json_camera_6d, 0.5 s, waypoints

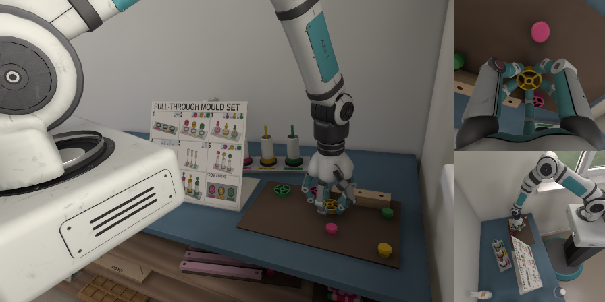R 258 133 728, 13 89 43, -53 -30 79, 41, tips 0 -29 146, 26 -9 146, 17 23 146, -17 24 146, -28 -10 146. Base. Camera 495, -13 -90 -42
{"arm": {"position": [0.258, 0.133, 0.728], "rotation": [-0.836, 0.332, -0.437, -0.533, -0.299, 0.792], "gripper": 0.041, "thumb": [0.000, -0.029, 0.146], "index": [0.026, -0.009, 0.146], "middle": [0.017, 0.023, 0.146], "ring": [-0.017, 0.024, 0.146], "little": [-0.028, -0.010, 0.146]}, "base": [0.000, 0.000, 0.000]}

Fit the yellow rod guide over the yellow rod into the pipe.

{"arm": {"position": [0.211, -0.036, 0.824], "rotation": [-0.983, 0.174, -0.050, -0.119, -0.413, 0.903], "gripper": 0.027, "thumb": [0.000, -0.021, 0.143], "index": [0.017, -0.005, 0.142], "middle": [0.010, 0.015, 0.142], "ring": [-0.010, 0.013, 0.142], "little": [-0.018, -0.006, 0.142]}, "base": [0.000, 0.000, 0.000]}
